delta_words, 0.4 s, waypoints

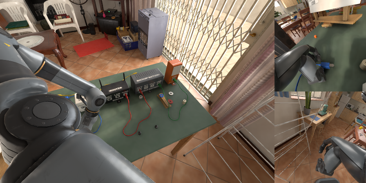R 428 332 69, 17 96 22, 52 10 -85, 7, tips 17 30 107, 25 63 109, 6 44 75, -13 40 67. L -283 619 257, -26 96 13, 29 -5 96, 12, tips 19 -26 106, 26 -64 107, 6 -44 75, -13 -40 66. Base. Head 35 50. Camera 615, 0 76 64, 100 0 0

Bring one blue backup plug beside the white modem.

R left 2 up 1 away 3 tipaway 0 open 1t500500500i500500500m500500500r500500500 L left 2 down 1 away 2 tipnear 1 close 1t497498502i500499503m500500500r500500500 B500500500
